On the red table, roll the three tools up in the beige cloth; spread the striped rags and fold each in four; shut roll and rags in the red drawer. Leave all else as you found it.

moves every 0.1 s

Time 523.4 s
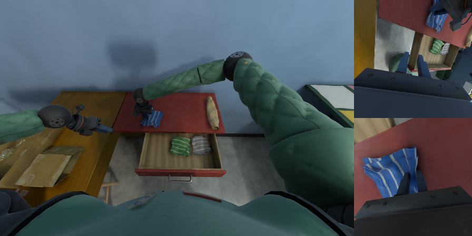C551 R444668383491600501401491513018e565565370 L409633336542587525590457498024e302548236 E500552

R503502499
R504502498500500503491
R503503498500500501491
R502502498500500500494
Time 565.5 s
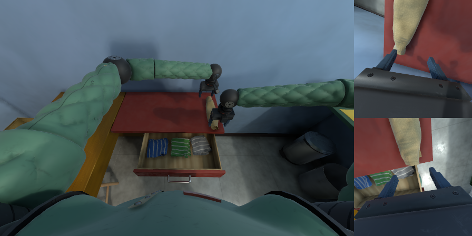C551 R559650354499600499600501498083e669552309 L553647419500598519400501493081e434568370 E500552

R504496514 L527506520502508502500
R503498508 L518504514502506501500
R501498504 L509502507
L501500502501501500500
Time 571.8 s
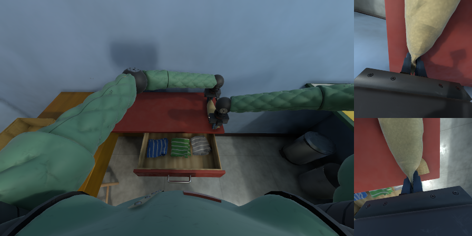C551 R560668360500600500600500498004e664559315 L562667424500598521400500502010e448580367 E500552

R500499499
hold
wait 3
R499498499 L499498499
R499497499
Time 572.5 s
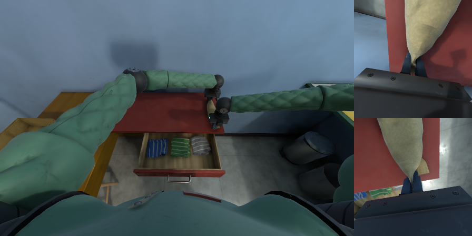C551 R560668360499600500600501498004e665559314 L562667424500598521400500502010e448580367 E500552

L499497499
R499496499 L499496499
R499496499
R499496499 L499496499500500500497
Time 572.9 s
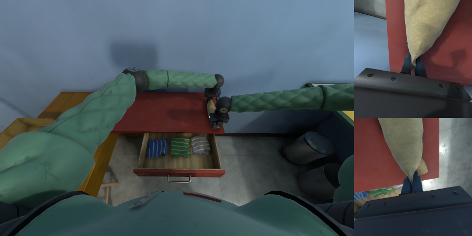C551 R560667360499600500600501498004e665559314 L562666424500598521400500502010e447579367 E500552

R499496499 L499496499
hold
hold
hold
hold
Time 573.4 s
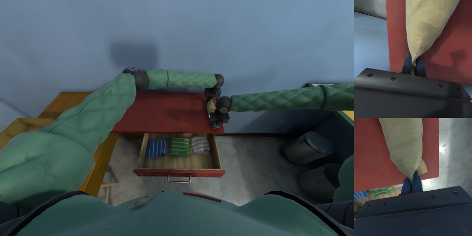C551 R560666360499600500600501498004e665559314 L562666424500598520400500502008e447579368 E500552

R499495499500501500500 L499495499500501500500
R499492498 L499492499500502500500e505498499
R499488498 L498488499e505496500
R500486499 L498485499e504496500
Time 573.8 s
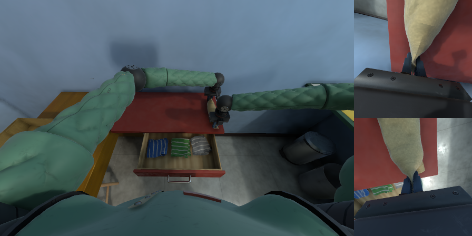C551 R559663360499600500600501497004e665558313 L562663424501598520400500504008e447577368 E500552

R500485500 L498484499500499500500
R499484499 L498484499
R499485498 L498485499
R499486499500499500500 L498485500
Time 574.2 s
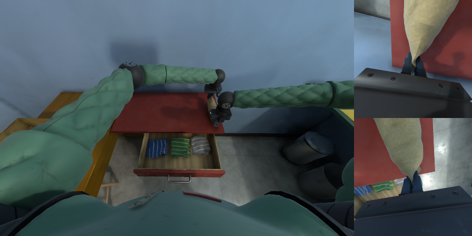C551 R560658360499600500600501497004e666556312 L561657424500598520400500503008e445574369 E500552

R499488499 L499486499
R499490499 L499489499
R499494499 L499494499500499500500
hold
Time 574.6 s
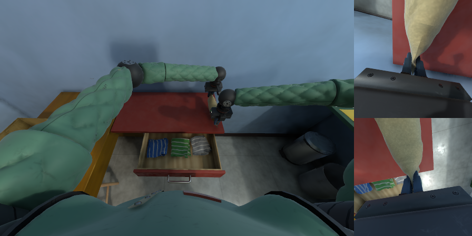C551 R560655360499600500600501498004e667554311 L561654424500598520400500502008e445572369 E500552

hold
hold
R497495497500497499500 L491496496500498500500
R495492494500494499500e498497504 L482492493500494500500
R493489491500490500500e497494504 L470489490501490499500
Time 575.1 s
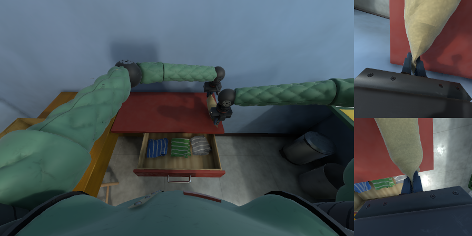C552 R559654359500600500600500502004e666553312 L558653423499598520400500499008e441572369 E500552

R491488489500488500500 L463488487500487500500
R491489488500486500500 L459489485500486500500e469496500
R491492488500486500500 L460490483500486500500e469497499
R491494487500486500500 L460493481500486500500e469499498
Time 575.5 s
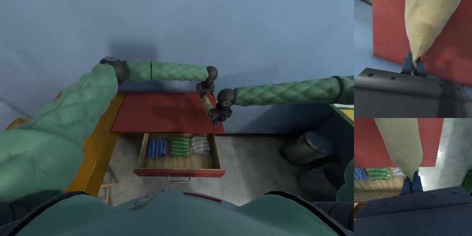C551 R556650355499600500598501520004e666551313 L543649418496598521402500480008e426569370 E500552

R490496487500486500500 L461496479499486500500e471502497
R490497487500486500500 L461497477499486500500
R489497487500486500500 L461497475499486501500
R489497486500487500500 L461498474500487500500
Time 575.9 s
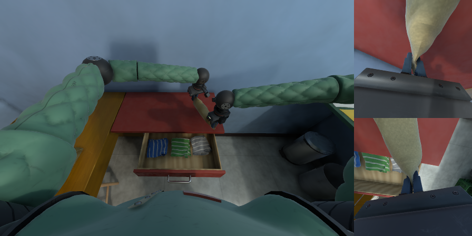C551 R552649350499600500592501540004e665551315 L527648409492598519408500461008e411568368 E500552

R489497486500487500500 L462498473500487500500
R489498486500486500500 L462498471500486500500
R489498487500486500500e491498511 L464497471499486501500e473501492
R490498487500487500500 L466498470499487501500
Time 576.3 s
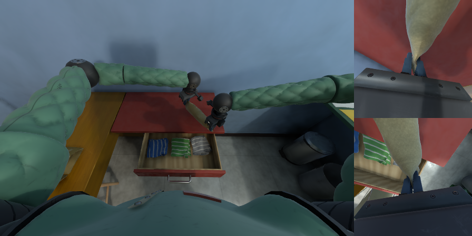C551 R548648345499600500582501557004e663550318 L512648398489598518417500444008e396569365 E500552

R490498488500487500500 L467498469500487500500
R491499489500487500500 L469499468500486500500
R492499489500486499500 L470499469499486500500
R492499489500486500500 L470499467499486500500
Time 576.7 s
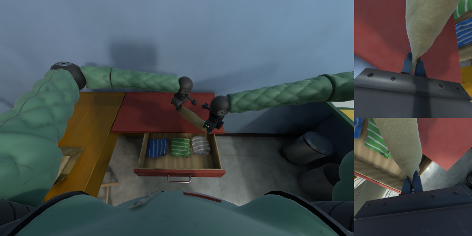C551 R544648341500600500570501571004e661550321 L499648385485598515430500429008e384570360 E500552

R492499490500486500500 L470500466500486500500
R492499491501486500500e493498508 L472500465500486501500
R491500492501485500500e489497511 L474500465499485501500
R491501492500485500500 L476500465499485500500e480506488
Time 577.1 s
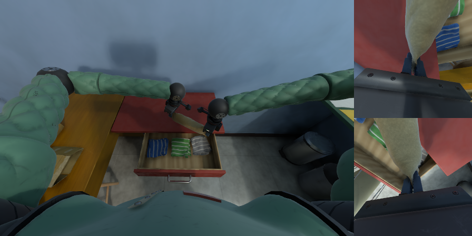C551 R541648337499600500554500584004e658549324 L487648372482598512446500416005e373572355 E500552

R492501491500486500500 L476501464500486500497e480506487
R492501491500486500500 L478502462500486500500e481507487
R492502490500486500500 L480503461500486500500
R493502491500487500500 L483502463500487500505
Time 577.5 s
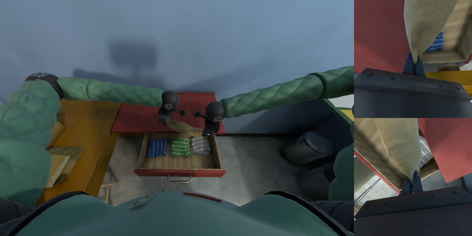C551 R538650334499600500535500594004e655549328 L478649357481598508465501406004e365575349 E500552

R494503490500487500500 L485503463499487500500
R494506489500486500500 L487506460499486500500
R494509488499486500500 L488509457499486500500
R494513487499486500500 L490514457498486501500
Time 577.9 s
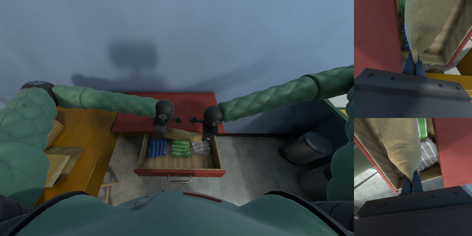C551 R536653330499600499516501599004e652550331 L472652340480598503483500401004e360581344 E500552

R494517487498488500500 L492517460497488501500
R496520487498491500500 L495521467497491500500e497517492
R498523487498495500500 L497524475498495500500e498516493
R499527488498498500500 L498527484498498500500
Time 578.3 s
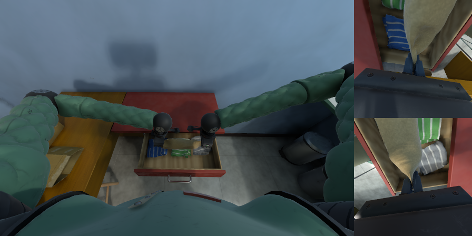C551 R534661325499600496503504600004e649556334 L470661327479598497497497400004e358589341 E500552

R499532489497499500500 L499531488497499500500
R499529492e493518505 L500528493
R500522496499500500500 L500523496499500500500
R500511498 L499512497
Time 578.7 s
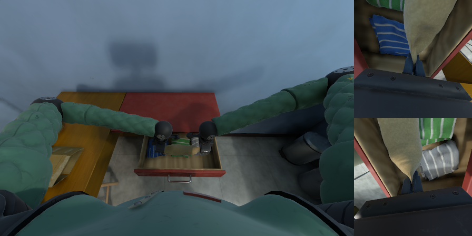C551 R534673322499600493502507600004e646563336 L470673324479598494498493400004e359596338 E500552

R500503498 L499503498
R500499499500500500500
hold
hold
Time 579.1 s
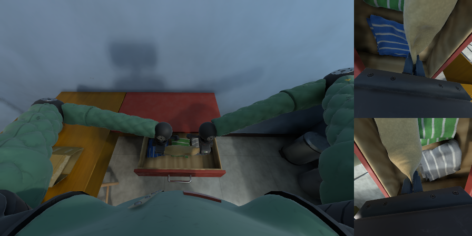C551 R534675322499600493502507600004e646564336 L470674324479598494497493400004e359597338 E500552

hold
L500499500
hold
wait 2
R499501498 L500502498499500500500
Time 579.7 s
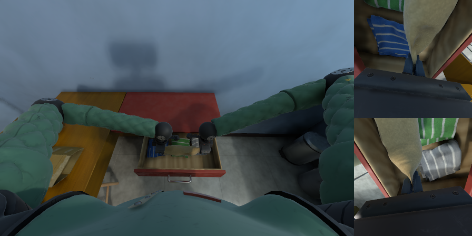C551 R534675322499600493502507600004e646564336 L470674324479598494497493400004e359597338 E500552

R499504496 L500505497
R500507495499500500500 L499508495
R500510494 L499509494499500500500
R500511493499500500500 L499510494
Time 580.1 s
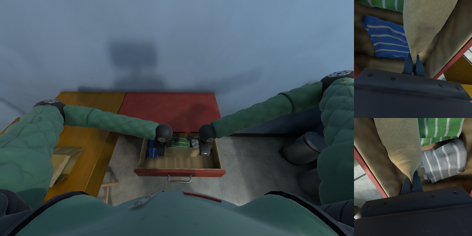C551 R534679320499600492502508600004e646567336 L470678322479597492497491400004e359599337 E500552

R499511493499500500500 L500511494499500500500
R499510494499500500500 L500511493
R499511493499500500500e500515497 L500511493499500500500
R500511493499500500500e503519493 L499511493
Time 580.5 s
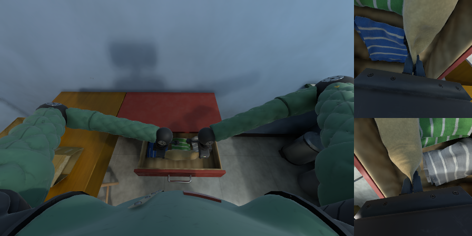C551 R534684318499600490503510599004e646571335 L470683320479597491497490401004e360602336 E500552

R500511493499500500500e504520492 L500511493499500500500
R500510494e501515495 L500511493
R500511493499500500500 L500511494499500500500
R500511493 L499511493
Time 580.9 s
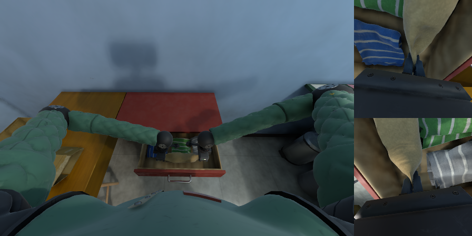C551 R534689315499599489503511599004e646578333 L470688318479597490497489401004e360605335 E500552

R499511493 L499510493499500500500
R499510493499499500500 L499511493
R500510493 L500511494499500499500e502504499
R500511494499500500500 L500511494
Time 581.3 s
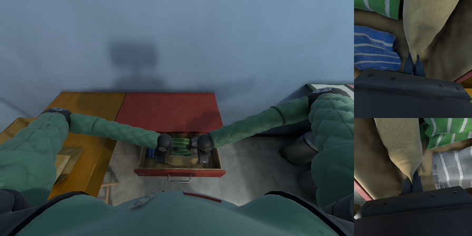C551 R534694313499599487502513599004e645582333 L470693315479597488497488401004e361607334 E500552

R500511494 L500510494499500500500
R499508495499500500500 L500508494
R499506496 L499506496499500500500
L499504497
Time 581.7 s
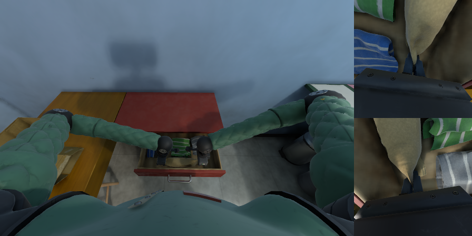C551 R534697311499599486502514599004e644585332 L470696314479597487497486401004e361609334 E500552

hold
L499502498
hold
R500499499500500500514 L499502498500500500513
L499500498
L499499498
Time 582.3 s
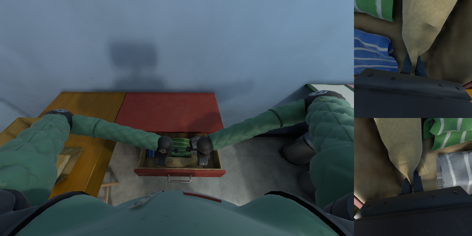C551 R534697311499599486502514599016e645585332 L470696313479597487497486401018e361609333 E500552

L499498499
R500498499
R500494500 L500495500
R500489501 L502490501
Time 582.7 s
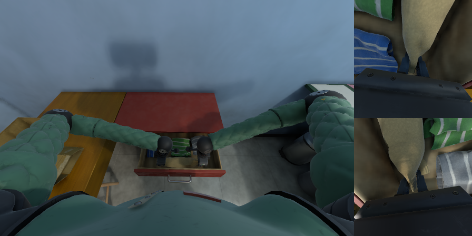C551 R534697311499599486502514599018e645585332 L470696313479597487497486401017e361609333 E500552

R501482502e502486503 L503483503
R502476502500500500503 L503478503500500500503
R502474502501500501500 L502475503501499499500
R503474502501500502500 L501475501
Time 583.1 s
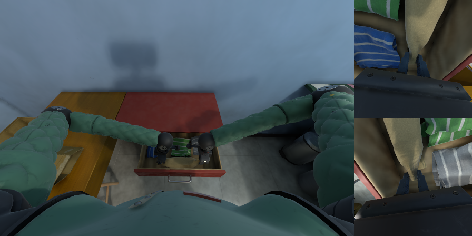C551 R535688313499599487502513599021e647579332 L471688315480597487497487401020e361606335 E500552

R504473502503500503500 L501476500503500497500
R505474502504500504500 L501477500505500496500e491487500
R506475501505501505500 L500478499505500495500
R507475501505501505503 L499478499505500495503
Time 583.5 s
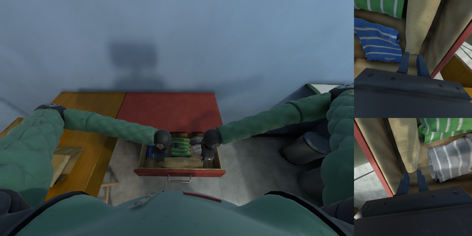C551 R537678314493599492502508600021e655573326 L471679315485599493497492400020e358602335 E500552

R509476500505500505500 L499479498505500495500
R509477501505500504500e519484481 L499480498505499495500
R508481501504500503500 L498484498504499496500
R506486500503500503500 L498489498503500497500
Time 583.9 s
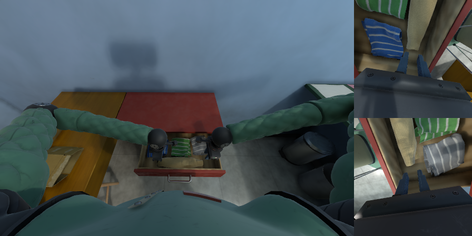C551 R540669315487599499502501600024e663567317 L471671315492600499498499400023e353598333 E500552

L498494498
R501497499
hold
hold
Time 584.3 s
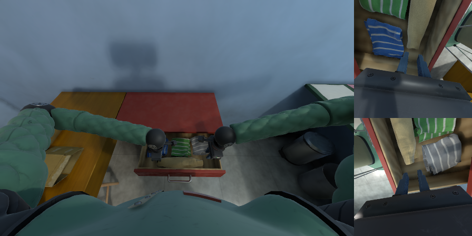C551 R541667315485599500502500600024e666566314 L471669314493600500497500400023e352598332 E500552

R499499499 L500499499
hold
R499499499
hold
hold
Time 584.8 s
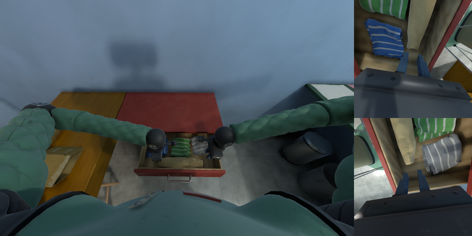C551 R541667315485599500502500600024e666566314 L471669314493600500497500400023e352598332 E500552

R504496499 L505499494501500499500
R510493499500500500503 L512498490501500498500
R517490500500501501500 L519498484502500498500
R520490501500500501505 L524498481503500497500
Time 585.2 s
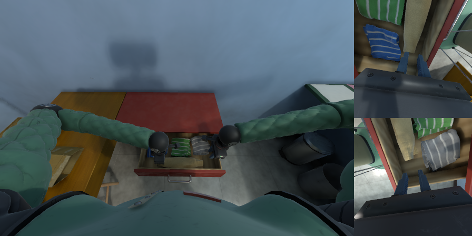C551 R547665315485599500503500600029e670564309 L477669310495600502497502400023e356601334 E500552

R514492501500500501500 L526498478503500497500e527517512
L524499479503500497500
L515499486
L504499494
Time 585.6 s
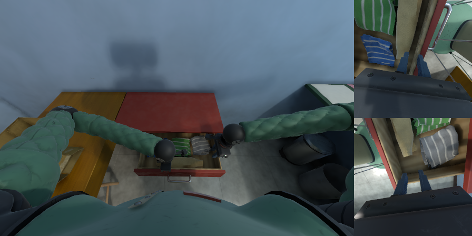C551 R549663315484599500502501600029e673562304 L484669303498600506497506400023e366608338 E500552

hold
hold
hold
L500499499
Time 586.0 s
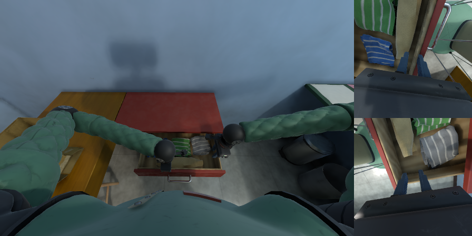C551 R549663315484599500502501600029e673562304 L484669303498600505497505400023e366608338 E500552

L502499497
L504499494501500499500
L508499489
R499499499 L513499483502500499500
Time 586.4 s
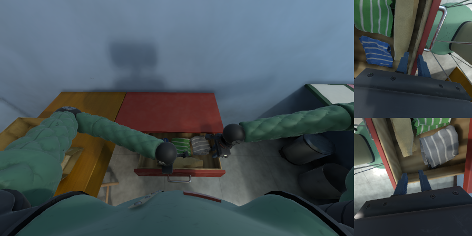C551 R549663315484599500502501600029e673562304 L487669300499600506498506400023e369610338 E500552

L516499480
L517499479502500499500
L516500480
L516501479502500499500
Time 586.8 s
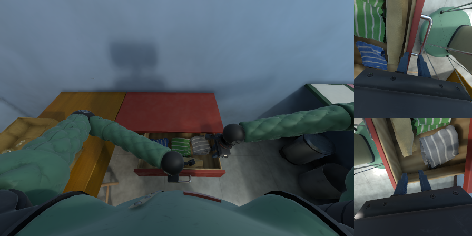C551 R549663315484599500502501600029e673562304 L494669292500600509498509400023e380618340 E500552

L515503480502500500500
L514504480502500500500
L513509482e523514501
L510514486501500500500
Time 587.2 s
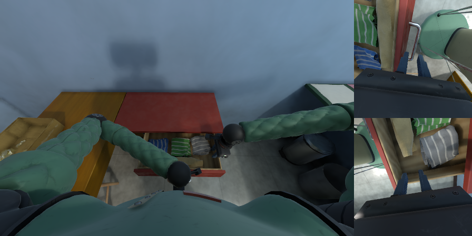C551 R548663315484599500502501600029e672561304 L500672284500599511498511401023e391626340 E500552

L506519493
L501522498501500500500
L499524502
L499525503
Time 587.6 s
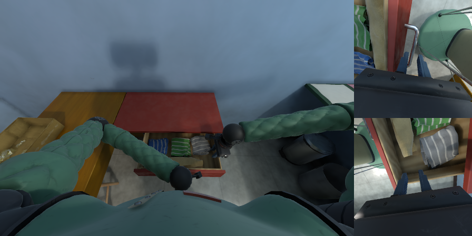C551 R548663315484599500502501600029e672562304 L501682284500599512498512401023e392630338 E500552

L499525503
L499525502
L500522501
L500516501e497499499
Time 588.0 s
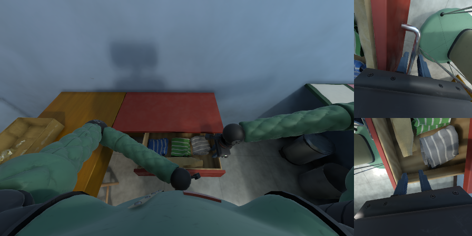C551 R548663315484599500502501600029e673562304 L501692285500599512498512401023e390632335 E500552

L500510501
hold
L499500499
hold
hold
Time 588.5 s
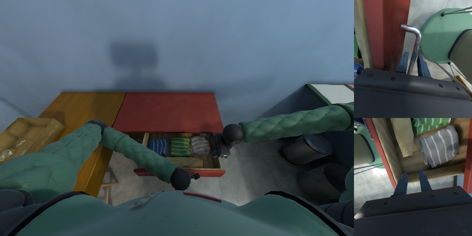C551 R548664315484599500502501600029e672562304 L501694285500599512498512401023e389632335 E500552

hold
L499499499500500500476
hold
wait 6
L500499501
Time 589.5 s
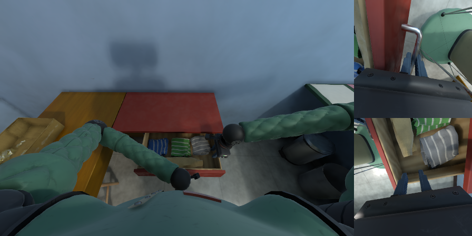C551 R548664315484599500502501600029e672562304 L501694286500599512498512401012e389632335 E500552

L500499504501501500500
L500499509503501500500
L500499515504501500500
L500499521506501499500
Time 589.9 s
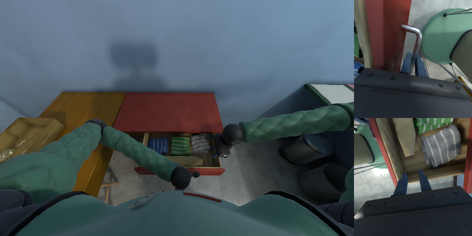C551 R549664316484599500502501600029e672562305 L501694289500599515498515401012e389631336 E500552

L500499525507501499500
L500499528508501499500
L500499531508501500500e498486511
L500499532508501500500e498485511
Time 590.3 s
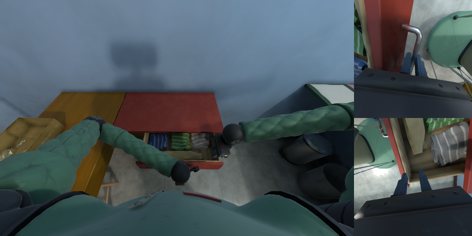C551 R549663316484599500502501600029e673562305 L501694299500597523498523403012e388628338 E500552

L500499534507501500500e497484510
L500500534506501499500e495484509
L500500535506501499500
L500499534506501500500
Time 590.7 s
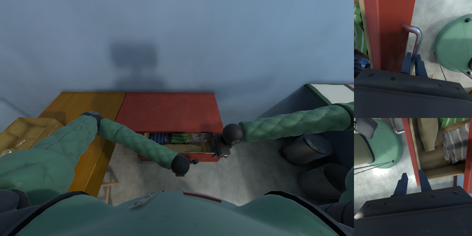C551 R549663316484599500502501600029e673562305 L501693311501596529498529404012e387622342 E500552

L500499534506500500500
L500499534506500500500
L500499534506501500500e497486507
L500499534506501500500e498486508
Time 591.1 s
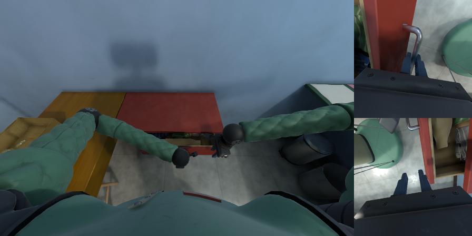C551 R549663316484599500502501600029e673562304 L502694323501594534498534406012e385618344 E500552

L500499533506500500500e498487507
L500499531506500500500e498489506
L500499530505501500500e498490505
L500499527505501500500e498491505
